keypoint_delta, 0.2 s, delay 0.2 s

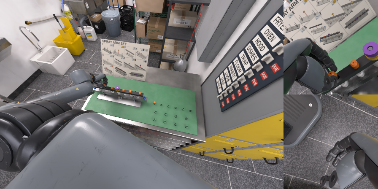R 272 917 -273, -40 62 -67, 31 78 54, 32, tips 17 23 124, 26 71 125, 6 71 124, -15 71 121. L -267 582 453, 1 100 3, -23 3 -97, 7, tips 17 -35 123, 25 -58 124, 6 -58 124, -14 -43 56. Base. Head 31 57. Camera 1618, 0 84 54, 100 0 0

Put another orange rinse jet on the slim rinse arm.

R500500500502503502499496498t500500500i500500499m500499500r500500500 L499515499506500513503499499t501489497i499507497m500505498r500501501 B500500500
